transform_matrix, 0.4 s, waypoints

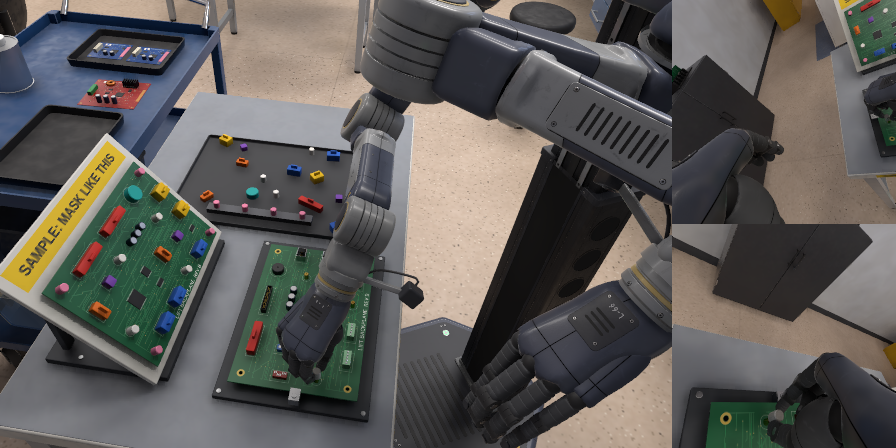R 470 169 57, 1 0 -100, 85 53 1, 2, tips 15 35 125, 16 59 125, 7 43 72, -10 40 65, -21 40 58. L 328 383 307, 0 0 -100, -100 0 0, 96, tips 15 12 123, 21 -106 124, 4 -106 125, -13 -107 122, -28 -104 102. Base. Camera 596 540 751, -26 -66 -70, -94 33 4
right matrix: -0.531 0.847 0.008 0.470 0.847 0.531 0.002 0.169 -0.002 0.008 -1.000 0.057; gripper: 0.002; thumb: 0.015 0.035 0.125; index: 0.016 0.059 0.125; middle: 0.007 0.043 0.072; ring: -0.010 0.040 0.065; little: -0.021 0.040 0.058
left matrix: 0.000 -1.000 -0.002 0.328 -1.000 0.000 0.000 0.383 0.000 0.002 -1.000 0.307; gripper: 0.096; thumb: 0.015 0.012 0.123; index: 0.021 -0.106 0.124; middle: 0.004 -0.106 0.125; ring: -0.013 -0.107 0.122; little: -0.028 -0.104 0.102
base: 0.000 0.000 0.000

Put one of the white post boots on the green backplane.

right matrix: -0.532 0.847 -0.001 0.471 0.847 0.532 0.002 0.167 0.003 0.000 -1.000 0.050; gripper: 0.000; thumb: 0.016 0.036 0.124; index: 0.016 0.058 0.125; little: -0.021 0.040 0.059
left matrix: 0.000 -1.000 -0.002 0.328 -1.000 0.000 0.002 0.383 -0.002 0.002 -1.000 0.307
